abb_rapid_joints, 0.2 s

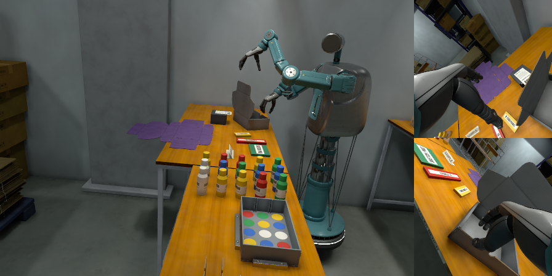R joints 41 38 -53 133 25 -84 46, 414 -101 117, 10 4 -99, 91 39 11, 33, tips 15 23 124, 21 71 125, 4 71 125. L joints 93 -6 -36 69 26 -114 39, 567 16 415, 0 0 -100, -100 0 0, 96, tips 15 12 123, 21 -106 124, 4 -106 125. Torso joints 376. Base. Camera 677 2019 658, 6 -94 -34, -99 -9 6
T_ROB_R: MoveAbsJ [40.7,37.8,-53.4,132.9,24.8,-84.3,45.7], vmax, fine, tool0;
T_ROB_R: g_MoveTo 32.9;
T_ROB_R: Set_thumb [14.6,23.0,124.0];
T_ROB_R: Set_index [21.1,70.9,125.2];
T_ROB_R: Set_middle [4.1,70.8,124.9];
T_ROB_L: MoveAbsJ [92.7,-6.2,-35.6,69.0,25.9,-114.0,39.3], vmax, fine, tool0;
T_ROB_L: g_MoveTo 96.0;
T_ROB_L: Set_thumb [15.2,12.0,123.1];
T_ROB_L: Set_index [21.2,-105.7,124.2];
T_ROB_L: Set_middle [4.1,-106.2,125.3];
Set_torso [376.1];
Set_base [0.0,0.0,0.0];

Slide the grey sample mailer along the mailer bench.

T_ROB_R: MoveAbsJ [40.8,37.5,-53.6,133.0,24.5,-84.8,45.8], vmax, fine, tool0;
T_ROB_R: g_MoveTo 33.0;
T_ROB_R: Set_thumb [15.0,23.6,124.4];
T_ROB_R: Set_index [21.1,71.2,125.3];
T_ROB_R: Set_middle [4.2,71.0,125.0];
T_ROB_L: MoveAbsJ [92.5,-5.9,-35.4,69.8,25.9,-114.4,39.4], vmax, fine, tool0;
Set_base [9.1,-24.3,0.0];
